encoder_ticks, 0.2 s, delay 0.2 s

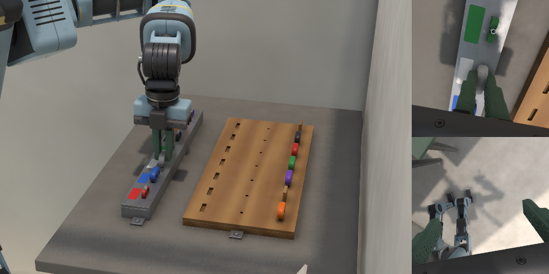R joints 28 127 27 123 -45 89 -138, 331 -320 332, 0 0 -100, 0 -100 0, 110. L joints -38 98 53 132 -95 79 -7, 354 371 55, -1 0 -100, 83 55 0, 12. Torso joints 399. Base. Camera 1327 -462 720, -64 63 -44, 70 72 1
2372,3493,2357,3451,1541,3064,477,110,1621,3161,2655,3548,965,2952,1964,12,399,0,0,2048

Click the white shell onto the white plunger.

2371,3493,2357,3451,1541,3064,477,110,1614,3165,2649,3546,957,2939,1968,26,399,0,0,2048
